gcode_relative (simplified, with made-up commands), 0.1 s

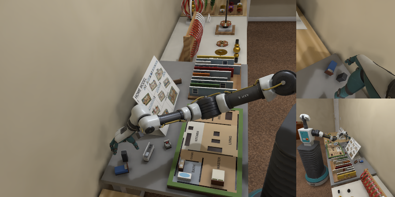R 485 -709 115, 0 1 -100, 73 -68 0, 96, tips 15 -9 124, 24 102 126, 6 103 126, -10 40 66, -22 39 59. Base. Camera 972 -6 1078, -55 -56 -62, -64 76 -12

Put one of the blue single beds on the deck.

G91 G1 X-0.3 Y0.2 Z0.6
M100 (base) 11.0 -7.2 0.8
